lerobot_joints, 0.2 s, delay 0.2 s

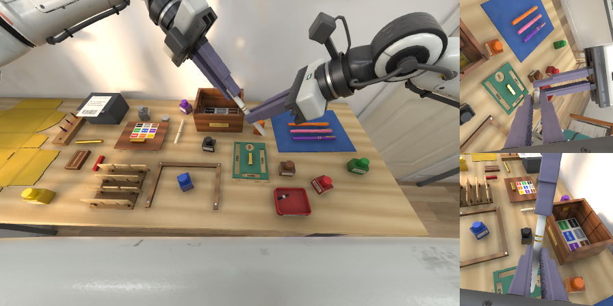R joints 86 57 -76 125 -89 55 4, 441 -58 181, 30 64 -71, 91 -42 0, 12. L joints 98 27 -85 74 -44 82 19, 467 -4 231, -30 -64 -71, -36 -61 70, 13. Torso joints 296. Base. Head 0 56. Camera 141 0 453, 56 0 -83, 0 -100 0
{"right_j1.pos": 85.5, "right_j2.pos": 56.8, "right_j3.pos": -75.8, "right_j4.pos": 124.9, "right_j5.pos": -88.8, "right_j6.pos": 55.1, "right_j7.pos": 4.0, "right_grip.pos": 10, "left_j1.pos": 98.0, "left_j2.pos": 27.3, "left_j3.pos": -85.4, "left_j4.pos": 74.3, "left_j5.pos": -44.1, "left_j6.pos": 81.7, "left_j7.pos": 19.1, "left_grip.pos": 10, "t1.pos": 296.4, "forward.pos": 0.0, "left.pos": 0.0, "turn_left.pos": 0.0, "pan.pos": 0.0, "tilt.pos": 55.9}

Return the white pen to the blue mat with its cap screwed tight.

{"right_j1.pos": 85.5, "right_j2.pos": 56.8, "right_j3.pos": -75.8, "right_j4.pos": 124.9, "right_j5.pos": -88.8, "right_j6.pos": 55.0, "right_j7.pos": 4.0, "right_grip.pos": 0, "left_j1.pos": 92.2, "left_j2.pos": 26.2, "left_j3.pos": -75.8, "left_j4.pos": 73.8, "left_j5.pos": -51.2, "left_j6.pos": 86.0, "left_j7.pos": -28.5, "left_grip.pos": 0, "t1.pos": 296.4, "forward.pos": 0.0, "left.pos": 0.0, "turn_left.pos": 0.0, "pan.pos": -0.1, "tilt.pos": 55.9}
